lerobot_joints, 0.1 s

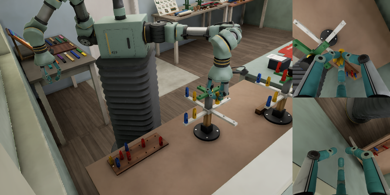R joints 151 -17 145 126 28 54 39, 369 -298 364, 0 0 -100, 37 93 0, 26, tips 0 -21 146, 18 10 146, -19 10 147. L joints 91 79 -79 97 -133 126 5, 413 512 304, 1 0 -100, 86 51 0, 7, tips 0 10 145, 10 -5 146, -12 -6 145. Torso joints 415. Base. Camera 1203 400 829, -81 -21 -55, -18 98 -10
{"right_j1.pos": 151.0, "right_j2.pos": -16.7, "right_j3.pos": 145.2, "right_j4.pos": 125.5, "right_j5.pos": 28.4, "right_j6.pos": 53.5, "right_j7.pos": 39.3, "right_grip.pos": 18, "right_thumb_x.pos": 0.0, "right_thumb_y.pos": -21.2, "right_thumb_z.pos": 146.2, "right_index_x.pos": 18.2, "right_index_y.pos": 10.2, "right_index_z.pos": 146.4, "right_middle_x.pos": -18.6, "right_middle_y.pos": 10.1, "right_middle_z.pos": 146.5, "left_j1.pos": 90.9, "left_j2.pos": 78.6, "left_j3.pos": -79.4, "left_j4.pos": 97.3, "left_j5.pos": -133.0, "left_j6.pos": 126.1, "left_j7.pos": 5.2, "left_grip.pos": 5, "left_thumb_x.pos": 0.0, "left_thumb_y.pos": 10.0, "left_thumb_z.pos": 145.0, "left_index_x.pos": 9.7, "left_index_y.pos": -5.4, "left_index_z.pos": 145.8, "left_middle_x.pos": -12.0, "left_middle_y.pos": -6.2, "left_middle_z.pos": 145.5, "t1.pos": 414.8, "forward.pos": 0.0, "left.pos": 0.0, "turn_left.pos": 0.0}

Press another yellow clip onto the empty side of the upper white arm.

{"right_j1.pos": 151.0, "right_j2.pos": -16.7, "right_j3.pos": 145.2, "right_j4.pos": 125.5, "right_j5.pos": 28.3, "right_j6.pos": 53.6, "right_j7.pos": 39.3, "right_grip.pos": 18, "right_thumb_x.pos": 0.0, "right_thumb_y.pos": -21.3, "right_thumb_z.pos": 146.2, "right_index_x.pos": 18.2, "right_index_y.pos": 10.4, "right_index_z.pos": 146.4, "right_middle_x.pos": -18.8, "right_middle_y.pos": 10.3, "right_middle_z.pos": 146.7, "left_j1.pos": 89.2, "left_j2.pos": 82.4, "left_j3.pos": -79.1, "left_j4.pos": 94.9, "left_j5.pos": -132.5, "left_j6.pos": 123.9, "left_j7.pos": 7.8, "left_grip.pos": 0, "left_thumb_x.pos": 0.0, "left_thumb_y.pos": -3.6, "left_thumb_z.pos": 137.6, "left_index_x.pos": -11.2, "left_index_y.pos": 3.1, "left_index_z.pos": 132.7, "left_middle_x.pos": 8.1, "left_middle_y.pos": 3.0, "left_middle_z.pos": 133.3, "t1.pos": 414.8, "forward.pos": 0.0, "left.pos": 0.0, "turn_left.pos": 0.0}
